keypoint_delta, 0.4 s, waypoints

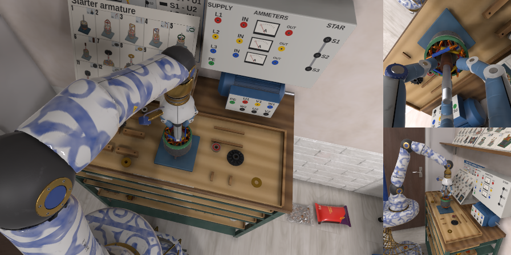R -15 623 346, -1 100 0, -5 0 100, 34, tips 0 -26 146, 21 12 146, -22 12 147. Base. Camera 797, 4 87 48, 100 -4 0

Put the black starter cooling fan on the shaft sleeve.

R535456507503500468500502528t500486500i513507500m487508500 B500500500
